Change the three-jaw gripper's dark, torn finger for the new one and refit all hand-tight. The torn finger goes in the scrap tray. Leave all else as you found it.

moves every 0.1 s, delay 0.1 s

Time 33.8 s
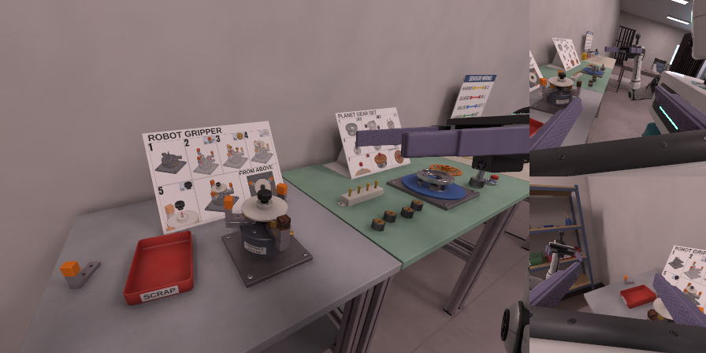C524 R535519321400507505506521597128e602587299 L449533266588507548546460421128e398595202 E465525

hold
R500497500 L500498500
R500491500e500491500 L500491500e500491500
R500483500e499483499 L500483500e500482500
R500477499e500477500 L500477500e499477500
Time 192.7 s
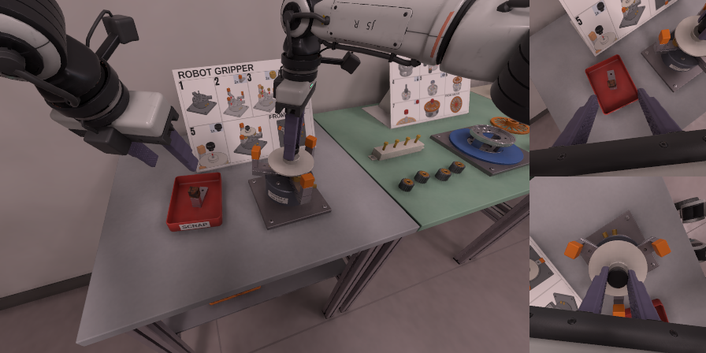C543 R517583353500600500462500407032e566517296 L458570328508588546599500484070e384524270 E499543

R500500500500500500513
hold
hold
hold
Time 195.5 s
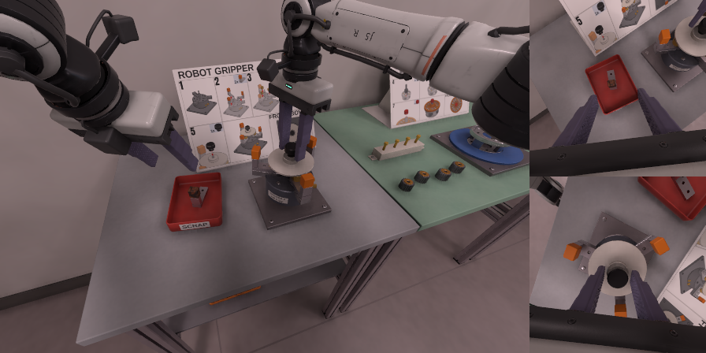C543 R517583353500600500433500575045e568524298 L458570328508588546599500484070e384524270 E499543

R500500500500445500500
R500500500500446500500
R500500500500450500500
R500500500500468499500
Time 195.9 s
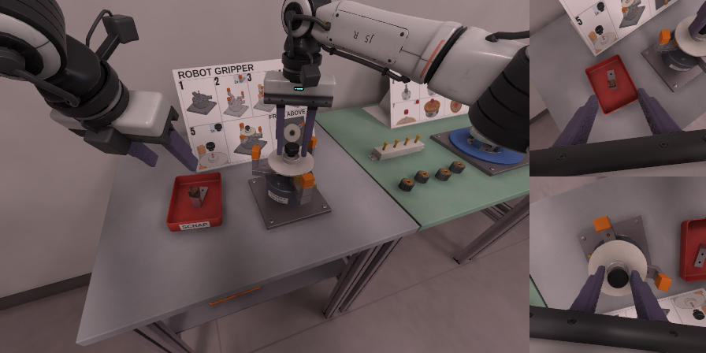C543 R517583353499600500400499502045e568526298 L458570328508588546599500484070e384524270 E499543

hold
R500500500500498500500
hold
hold
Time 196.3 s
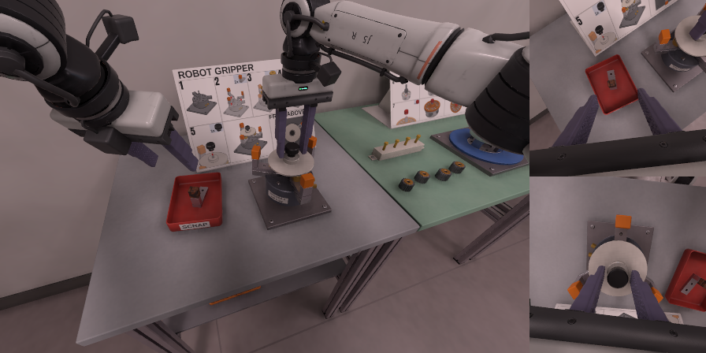C543 R517583353500600500404500473045e567526298 L458570328508588546599500484070e384524270 E499543

R500500500500501500460
R500500500500501500460
R500500500500500500460
hold
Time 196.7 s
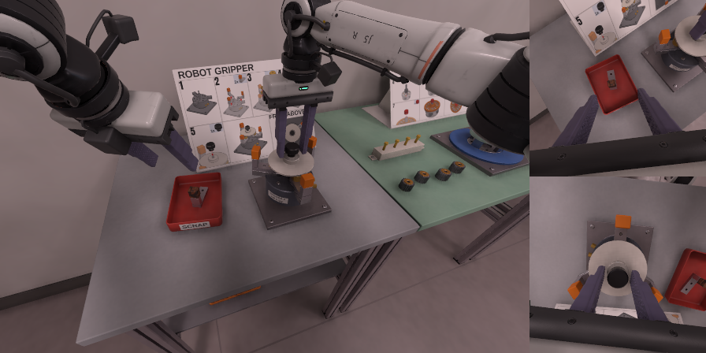C543 R517583353500600500404500474045e567526298 L458570328508588546599500484070e384524270 E499543

R500500500500500500490
R500500500500500500490
R500500500500504500490
R500500500500525500500
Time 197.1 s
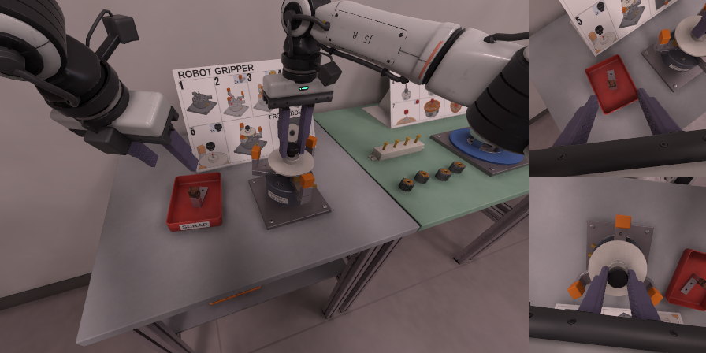C543 R517583353500600500403500474032e567526298 L458570328508588546599500484070e384524270 E499543

R500500500500547500500
R500500500500557500500
R500500500500559500500
R500500500500559500500
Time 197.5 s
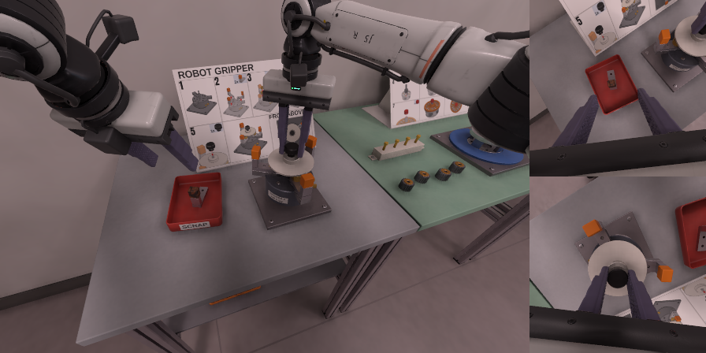C543 R517583353500600500409500542032e567526298 L458570328508588546599500484070e384524270 E499543

R500500500500559500500
R500500500500559500500
R500500500500559500500
R500500500500560500500e499494499
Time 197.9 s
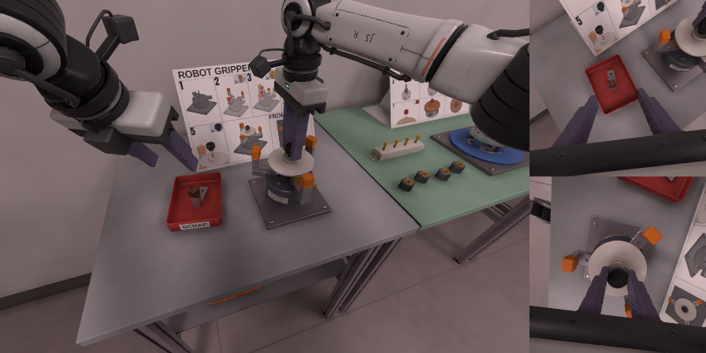C543 R517583353500600500475500597032e568525298 L458570328508588546599500484070e384524270 E499543

R500500500500560500500
R500500500500559500500
R500500500500559500500
R500500500500559500500
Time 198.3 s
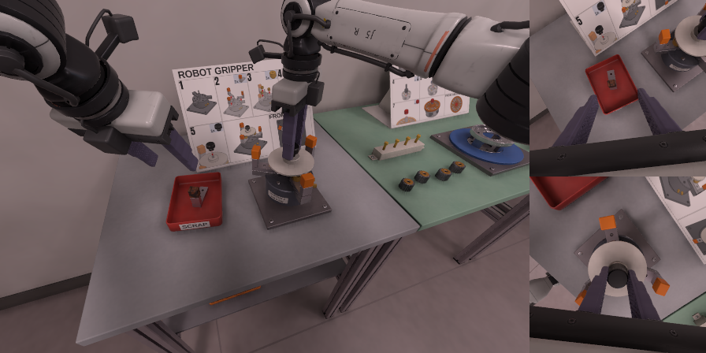C544 R517582354500600500560500580032e568521299 L459569329508588546599500484070e385523271 E499543

R500500500500559500500
R500500500500559500500
R500500500500560500500
R500500500500560500500
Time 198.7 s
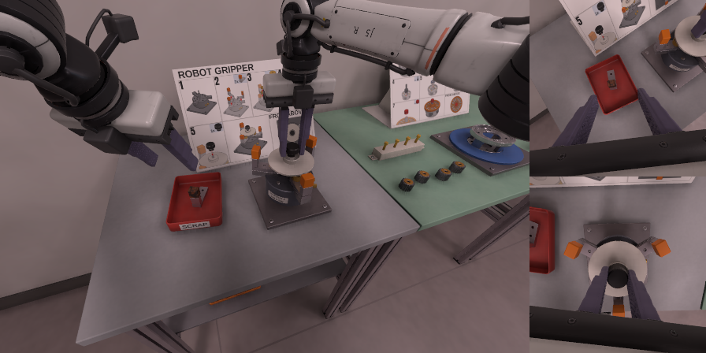C544 R517582354500600500600500504032e567520298 L459569329508588546599500484070e385523271 E499543

R500500500500559500500
R500500500500559500500
R500500500500559500500e499493498
R500500500500559500500
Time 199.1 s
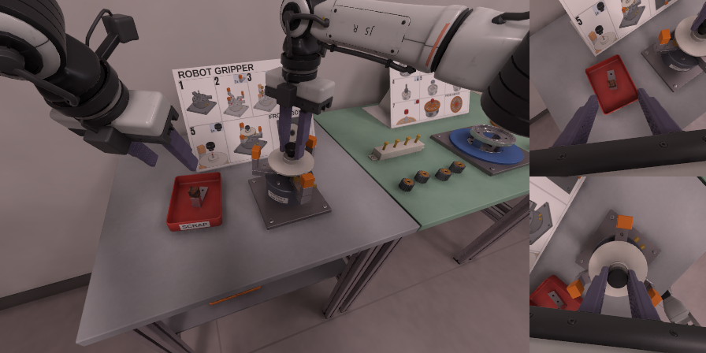C544 R517582354500600500566500425032e567519298 L459569329508588546599500484070e385523271 E499543

R500500500500559500500
R500500500500560500500
R500500500500556500500
R500500500500534500500
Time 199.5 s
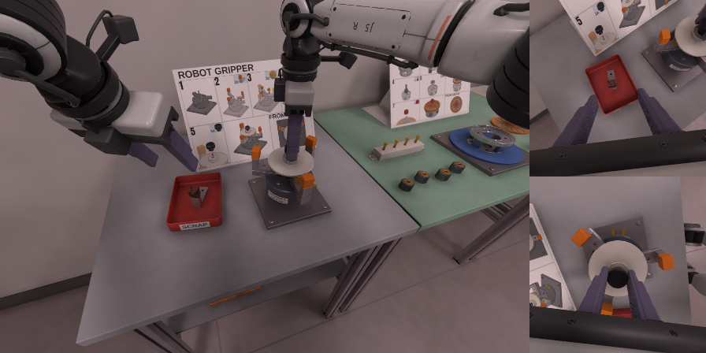C543 R517584353500600500482500402032e566518297 L458570328508588546599500484070e384524270 E499543

R500500500500512500500
hold
hold
R500500500500500500513
hold
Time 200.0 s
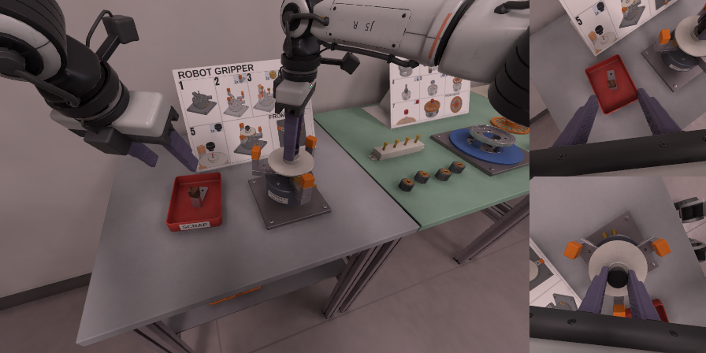C543 R517584353500600500463500407032e566518296 L458570328508588546599500484070e384524270 E499543

hold
hold
R500500500500496500500
R501500500500475500500
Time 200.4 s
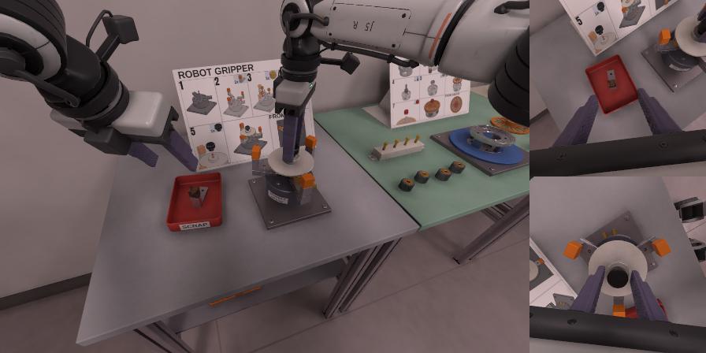C543 R517584353500600500464500407045e566518296 L458570328508588546599500484070e384524270 E499543

R501500500500454500500
R500500500500444500500
R499500500500442500500
R500500501500442500500
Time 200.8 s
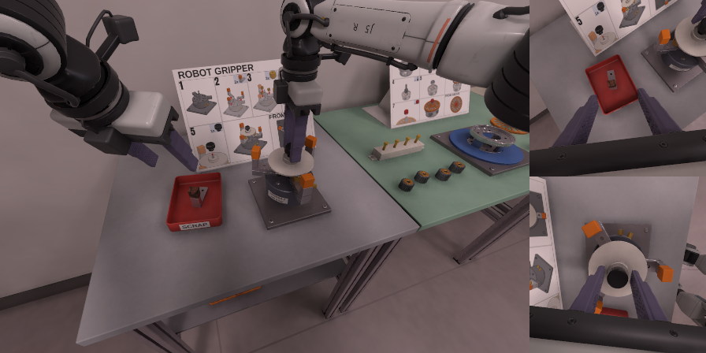C543 R517584353500600500520500402045e566519297 L458570328508588546599500484070e384524270 E499543

R500501500500442500500
R500500500500442501500
R500500500500442500500
R500500500501442500500
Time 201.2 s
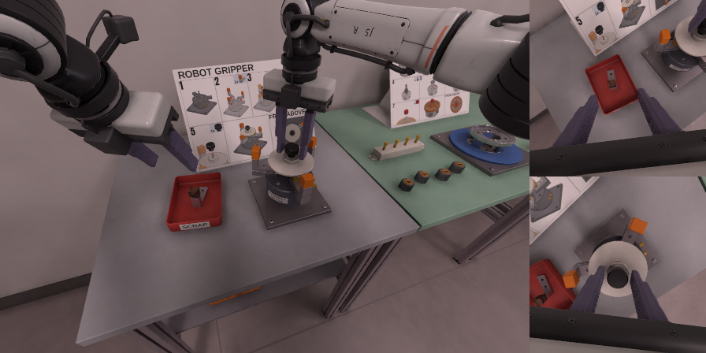C543 R517584353500600500588500452045e567521297 L458570328508588546599500484070e384524270 E499543

R500500500500441500500
R500500500500442500500
R499500500500442500500
R500500500500442500500
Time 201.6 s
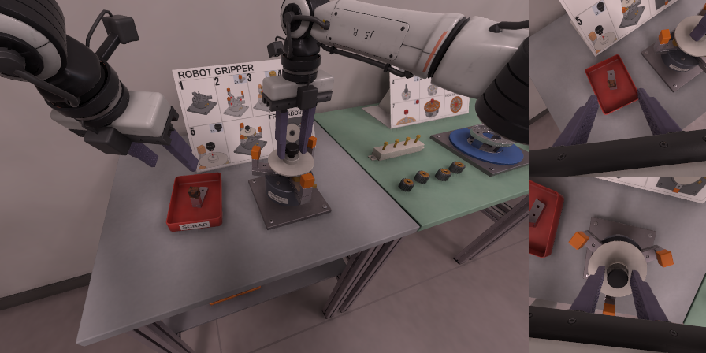C543 R517584353500600500588500547045e567523298 L458570328508588546599500484070e384524270 E499543

R500500500500442500500
R500501500500442500500
R500500500500442500500
R500500500500442500500
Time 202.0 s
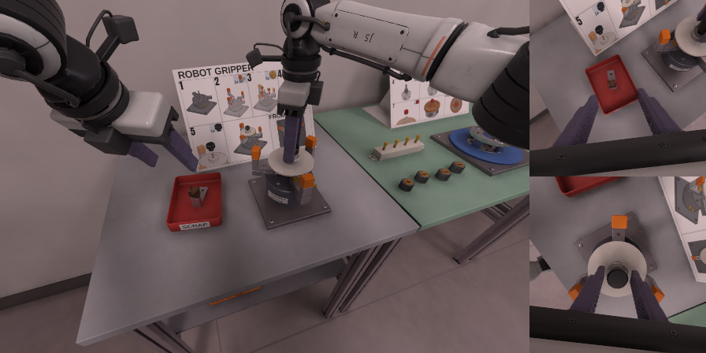C543 R517584353500600500520500598045e567524298 L458570328508588546599500484070e384524270 E499543

R500500500500441500500
R500500500500441500500
R500500500500442500500e499499500
R500500500500442500500
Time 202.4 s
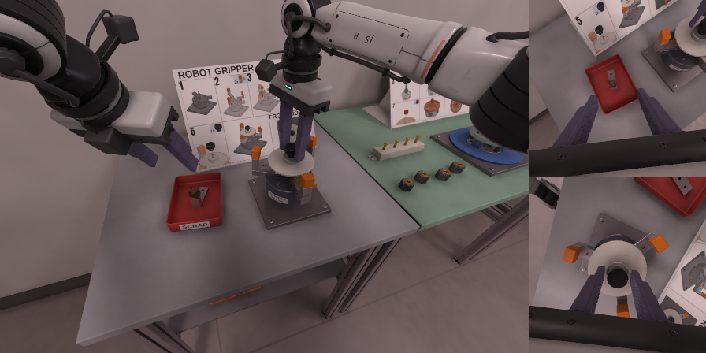C543 R517584353500600500437500578045e568526298 L458570328508588546599500484070e384524270 E499543

R500500500500442499500
R500500500500442499500
R500500500500446500500
R500500500500466500500
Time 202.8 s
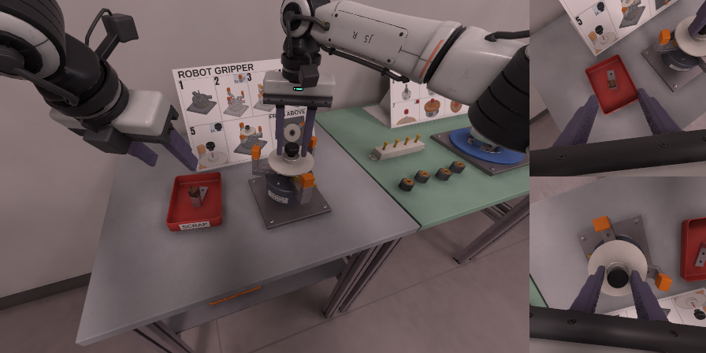C544 R517582354500600500401500512045e568524299 L459569329508588546599500484070e385523271 E499543

R500500500500488500500
hold
hold
R500500500500500500460
R500500500500500500460
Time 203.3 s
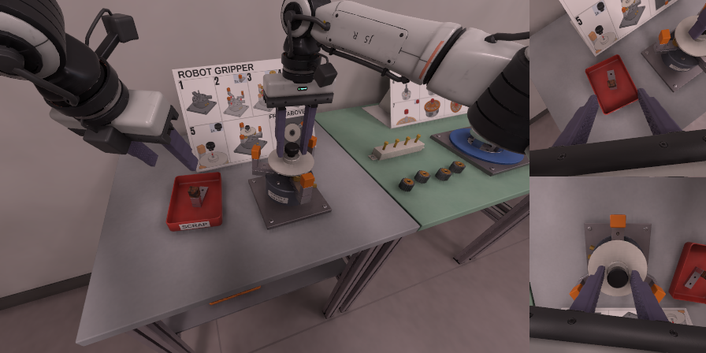C544 R517582354500600500402500482045e568524299 L459569329508588546599500484070e385523271 E499543

R500500500500500500460
R500500500500501500467
R500500500500504500500
R500500500500523500500
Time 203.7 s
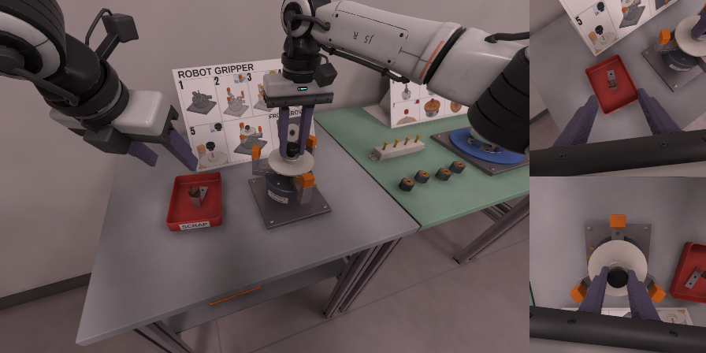C544 R517582354500600500401500483032e568524299 L459569329508588546599500484070e385523271 E499543

R500500500500544500500
R500500500500554500500
R500500500500555500500
R500500500500555500500
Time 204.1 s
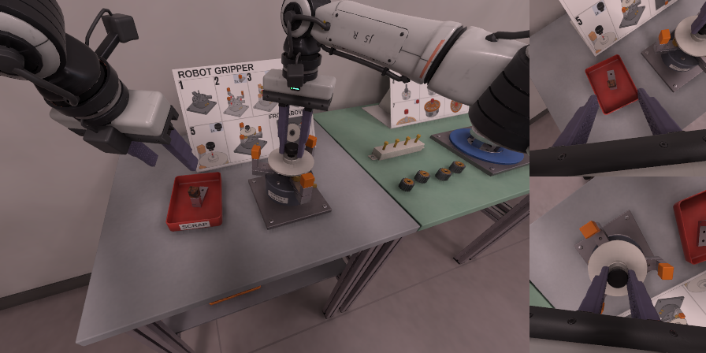C544 R517582354500600500411500546032e568524299 L459569329508588546599500484070e385523271 E499543

R500500500500556500500
R500500500500556500500
R500500500500555500500
R500500500500555500500e499493499
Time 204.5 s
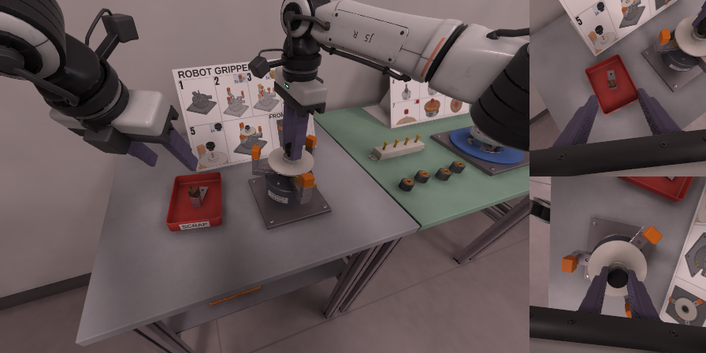C544 R517582354500600500474500597032e568523299 L459569329508588546599500484070e385523271 E499543

R500500500500556500500
R500500500500556500500
R500500500500556500500
R500500500500556500500
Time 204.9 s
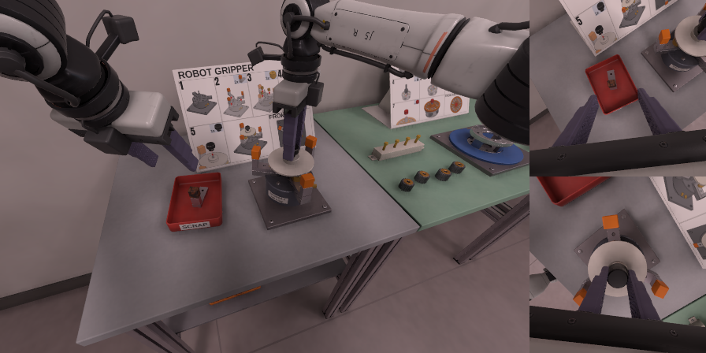C543 R517584353500600500555500584032e567523298 L458570328508588546599500484070e384524270 E499543

R500500501500555500500
R500500501500555500500
R500500501500556500500
R500500501500556500500
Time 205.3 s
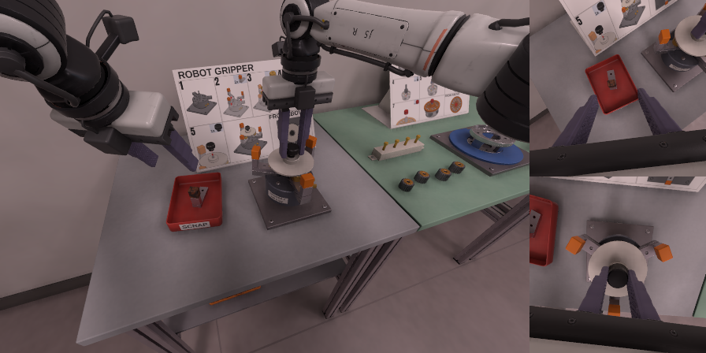C543 R517584353500600500599500515032e567522298 L458570329508588546599500484070e384524271 E499543

R500500501500554500500
R500500501500548500500
R500500501500541500500
R500500501500538500500
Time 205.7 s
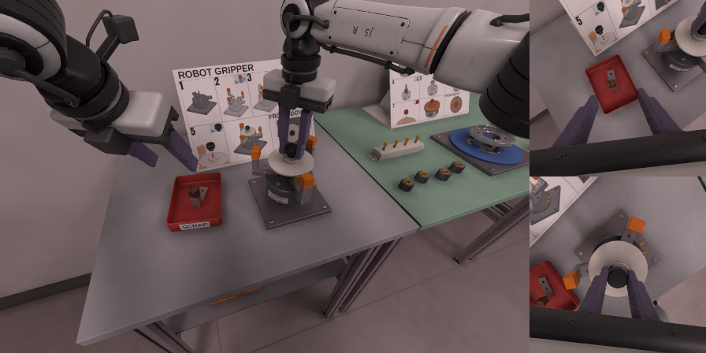C543 R517584353500600500582500443032e567521297 L458570328508588546599500484070e384524271 E499543

R500500501500538500500
R500500501500538500500
R501500501500536500500
R500500500500524500500
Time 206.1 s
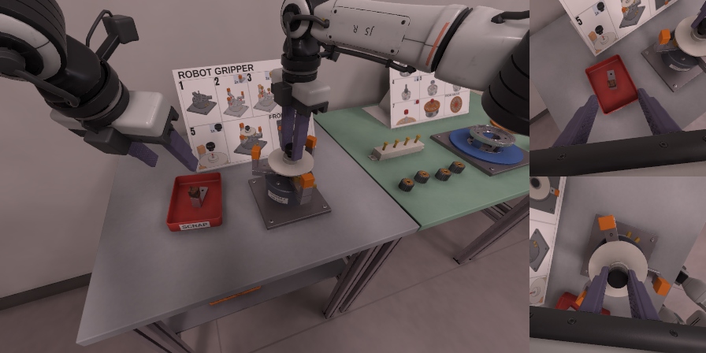C543 R517584353500600500542500409032e567520297 L458570328508588546599500484070e384524270 E499543

R500500500500511500500
hold
hold
R500500500500502500538
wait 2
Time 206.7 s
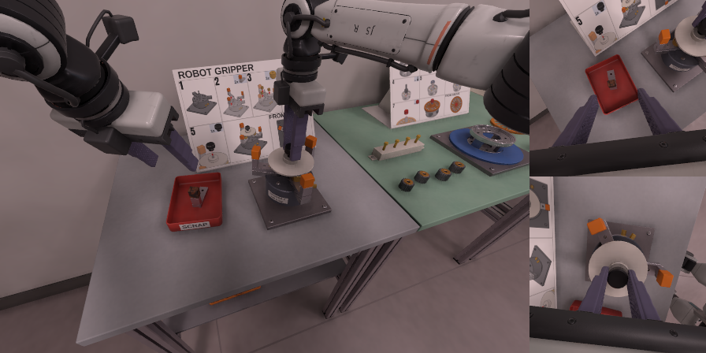C543 R517584353500600500530500404032e567520297 L458570328508588546599500484070e384524270 E499543

hold
hold
hold
R500497500
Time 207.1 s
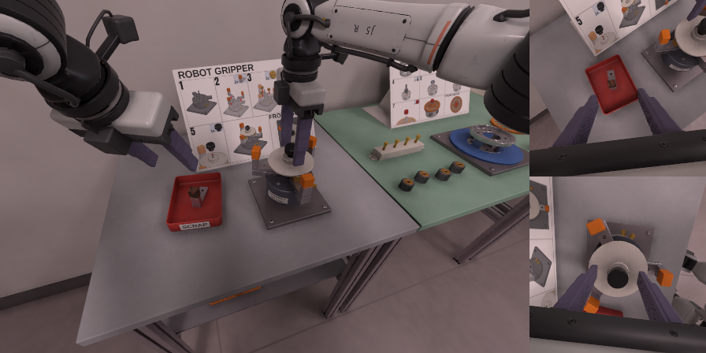C543 R517584353500600500528500404070e567520297 L458570328508588546599500484070e384524270 E499543

R500491500
R500486500501499500500
R500483500502496500500
R503481497504489500500
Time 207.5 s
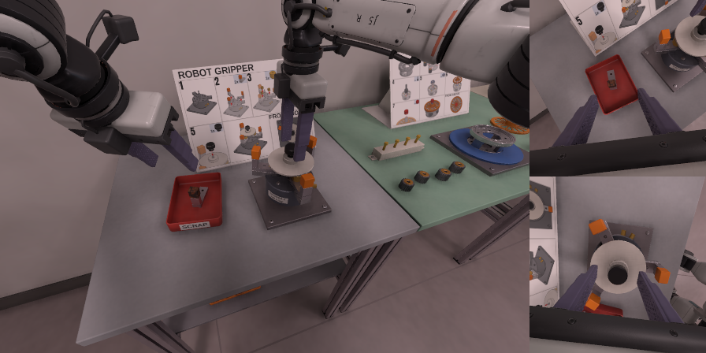C543 R517580353500600500529500404070e567518297 L458570328508588546599500484070e384524270 E499543

R507481493507479501500
R512483487510470500500
R517485481512464498500e547486483
R519488478513461497500e549489480
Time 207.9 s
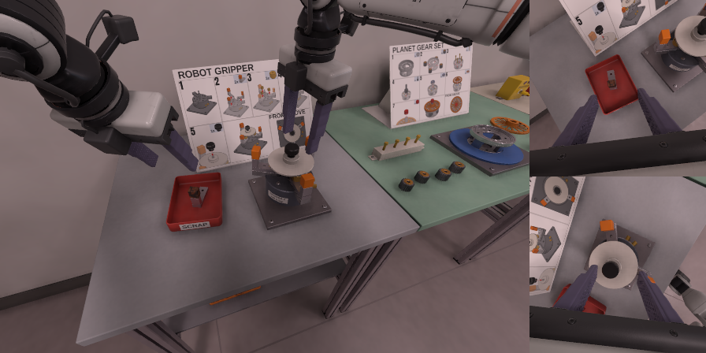C543 R521572349498599513561512422070e577513293 L458570328508588546599500484070e384524270 E499543

R520492476513460495500
R520495475514461493500
R520497475514462491500
R519499476513465490500
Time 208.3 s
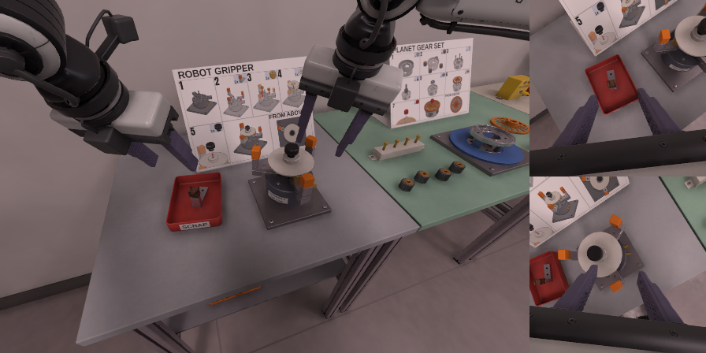C543 R530568339493594532595516473070e598510284 L458570328508588546599500484070e384524270 E499543

R516503479512469489500
R513505484510476491500
R508506491507484493500
R504505496504491496500
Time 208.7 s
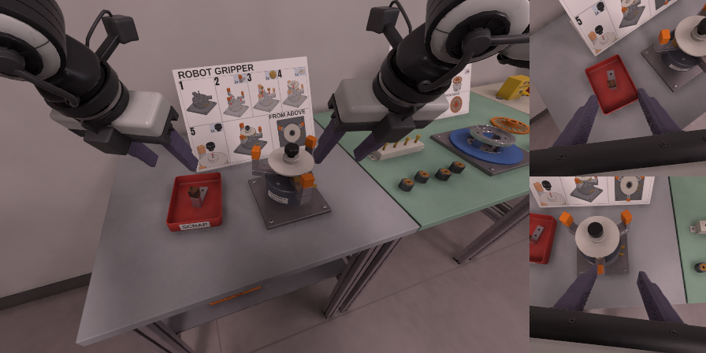C543 R536569332490589544599504514070e613514274 L458570328508588546599500484070e384524270 E499543

R501503498501496498500
hold
hold
hold
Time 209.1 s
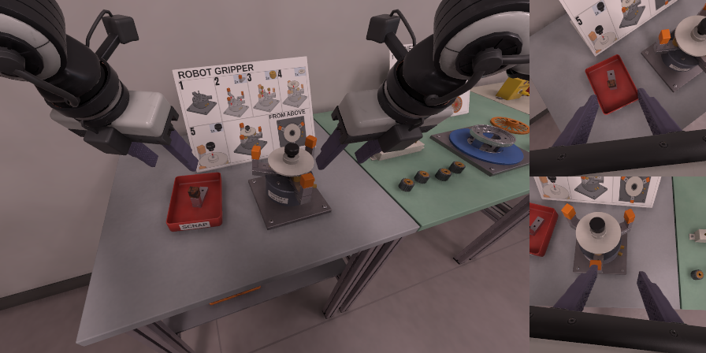C543 R537570330490588546597500522070e614515273 L458570328508588546599500484070e384524270 E499543

hold
hold
hold
hold
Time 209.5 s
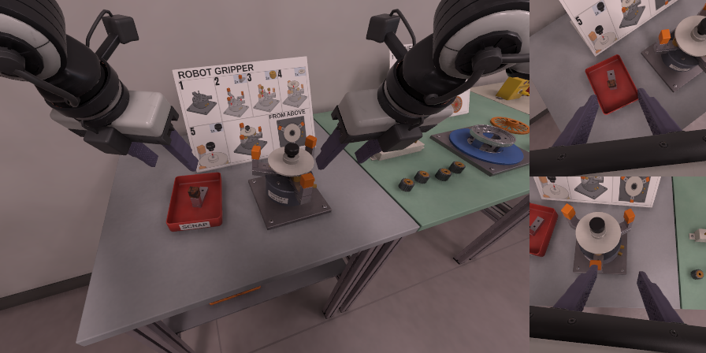C543 R537570330490588546598500522070e614515273 L458570328508588546599500484070e384524270 E499543

hold
hold
hold
hold
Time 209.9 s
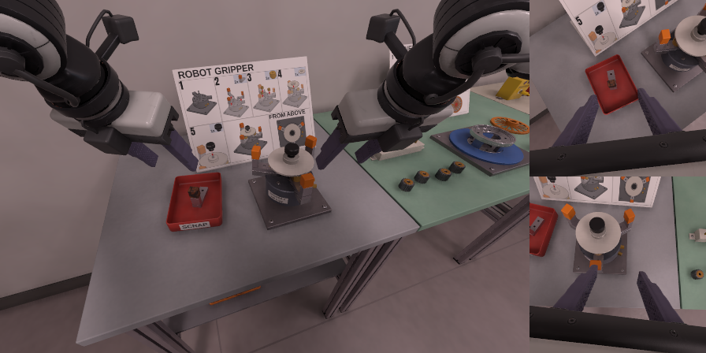C543 R537570330490588546598500522070e614515273 L458570328508588546599500484070e384524270 E499543

done
